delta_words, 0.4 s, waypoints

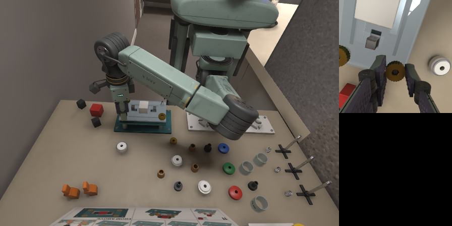R -128 475 431, 0 100 0, 30 0 -96, 26. Base. Camera 571, 7 73 68, 100 -9 0

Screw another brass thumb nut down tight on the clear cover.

R right 1 down 1 away 1 cw 52 close 8
